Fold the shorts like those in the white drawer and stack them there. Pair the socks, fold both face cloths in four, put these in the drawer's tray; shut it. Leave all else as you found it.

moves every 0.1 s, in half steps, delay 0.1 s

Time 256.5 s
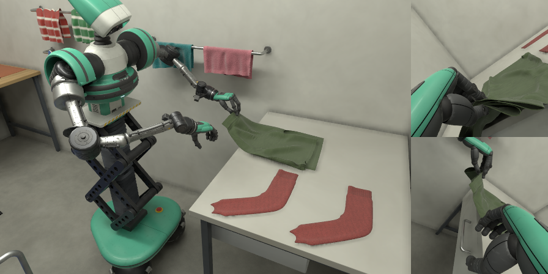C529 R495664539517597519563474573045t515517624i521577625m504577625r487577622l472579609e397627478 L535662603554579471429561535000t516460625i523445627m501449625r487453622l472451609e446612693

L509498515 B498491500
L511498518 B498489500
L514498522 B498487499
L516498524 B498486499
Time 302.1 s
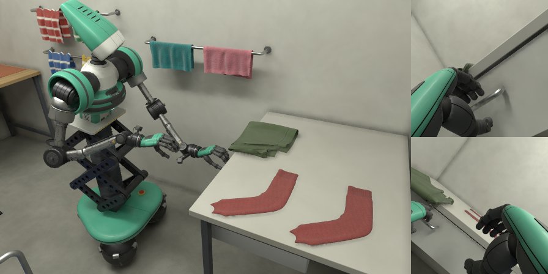C529 R460676542569571489570430489054t515512624i521581625m504582625r487582622l472584609e328683548 L517711562575555462451584524039t515480624i521427626m504426625r488426622l473424609e426678654

L531500485502500500500t500496500i500503500
L531498483t501488498i500506499m500503499
L525500488t500499500i500501500m500500501
L519498490i500498500m500501500
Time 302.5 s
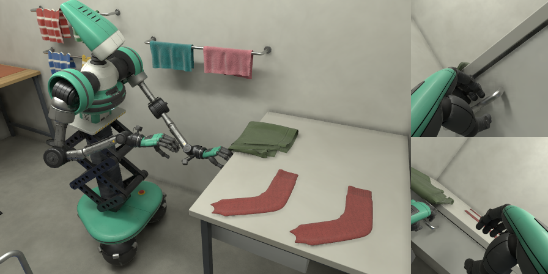C529 R460676542569571489570430489054t515512624i521581625m504582625r487582622l472584609e328683548 L523711558575555462451584525027t516472623i521432625m504428624r488428622l473426609e430673648

L512500495
Lt500503501m500501500
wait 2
Lt500498500i500501500m500502500r500503500l500502500
Lt500495499m500501500l500503500
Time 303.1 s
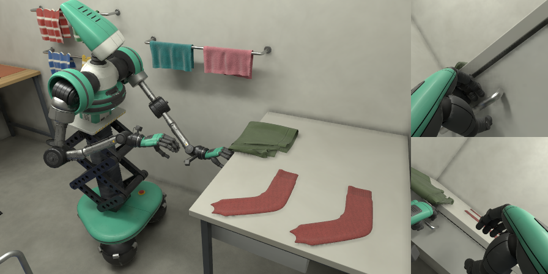C529 R460676542569571489570430489054t515512624i521581625m504582625r487582622l472584609e328683548 L525711557575555462451584525034t515478625i521429625m504428625r488428622l473426609e432671644

Lt501486497i500506499m500503499
Lt500499500i500499500m500501500
Lt500493498i500504499m500503499r500502500l500503500
Lt499504502i500499501m500500501l500501500
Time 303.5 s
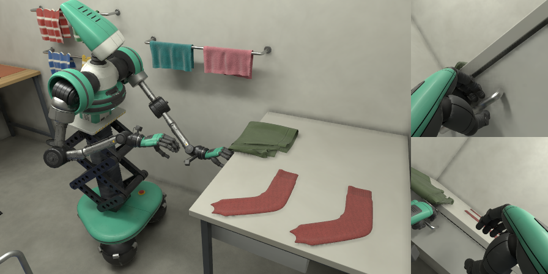C529 R460676542569571489570430489054t515512624i521581625m504582625r487582622l472584609e328683548 L525711558575555462451584525024t515470623i521431625m504431625r488431622l473428609e432671644

Lt500497500i500501500m500501500l500502500
Lt502484495i500508498m500505499
Lt500501500i500503500m500504500r500503500l500503500
Lt500498500i500501500m500501500r500504500l500504500
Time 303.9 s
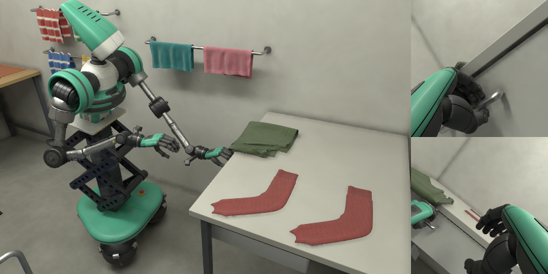C529 R460676542569571489570430489054t515512624i521581625m504582625r487582622l472584609e328683548 L525711558574555462451583525013t516463622i521437624m504434624r488433622l473431609e432671644

Lt501491497i500503499m500501499
Lt502477491i500511497m500505498r500501500l500501500
Lt502480492i500509497r500502500l500502500
Lt503475487i499510496m500506498
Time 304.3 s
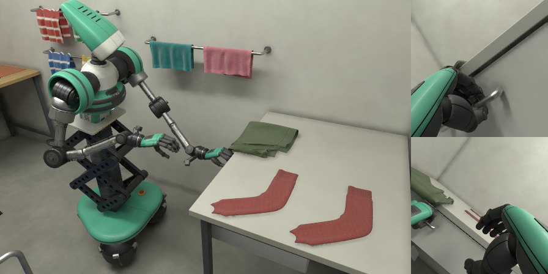C529 R460676542569571489570430489054t515512624i521581625m504582625r487582622l472584609e328683548 L525712558574555462451583525004t516459621i521443623m504438623r488436622l473434609e432671644

Lt503476487i499508497
Lt502481492i500505499m500502500r500502500l500502500
Lt502483493r500502500l500503500
Lt502480491i500505498m500501500
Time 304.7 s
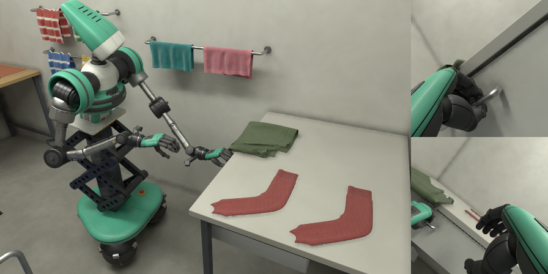C529 R460676542569571489570430489054t515512624i521581625m504582625r487582622l472584609e328683548 L525712558574555462451583525000t516458621i521445622m504442622r488439622l473437609e432671644

Lt503475487i499507497m500502499
Lt503473485i499508496m500503499
Lt504469481i500511495m500503499
Lt505466480i500514495m500505499r500502500
Li500514494r500503500l500502500
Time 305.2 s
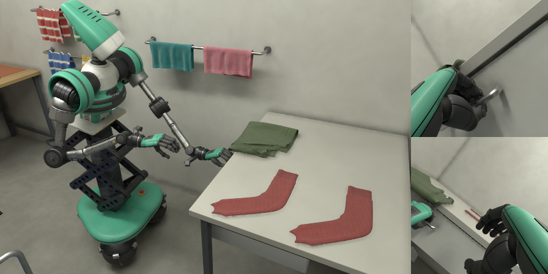C529 R460676542569571489570430489054t515512624i521581625m504582625r487582622l472584609e328683548 L526712558574555462451583525000t516457621i521446622m504445622r488440622l473439609e432671644

Li499514494m501505499r500503500l500503500
Lt505466479i499514493m501504498r500503500
hold
Lm500503498l500503499
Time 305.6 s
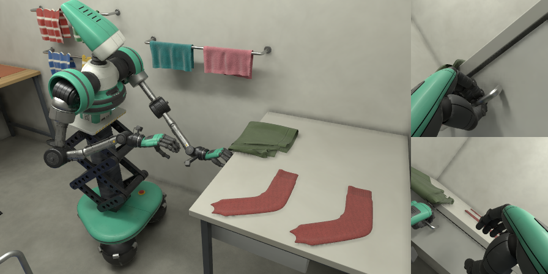C529 R461676542569571489570430489054t515512624i521581625m504582625r487582622l472584609e328683548 L526712558575555462451583525000t516457621i523448622m505448622r488444622l473440609e432670644

Li496513494
L494488501
L486488503
L479490510498500496500i500514493
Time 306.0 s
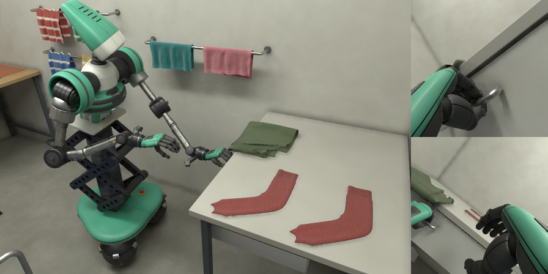C529 R461677541569571489570430488054t515512624i521581625m504582625r487582622l472584609e328683548 L526712557575555462451584525000t515457621i518447623m505447622r488444622l472441609e432671644

R494496503 L463494517495500492500
L448498525495500490500r500504498
L438500529493500493500
L436502530496498494500
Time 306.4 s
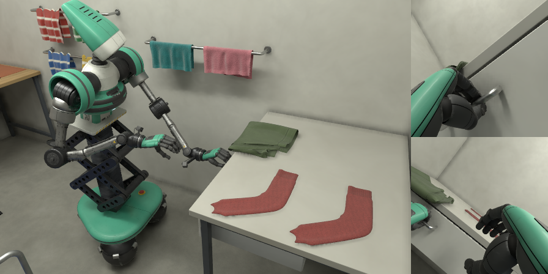C529 R461677541569571489570430488054t515512624i521581625m504582625r487582622l472584609e328683548 L520712560578549460457587523000t515456621i517446623m504446622r488445622l472440609e430675650

L438504527498498496500
L440504527498500498500t506465479i503517492m500506498r501506498l501503499
L440506529
L438506529
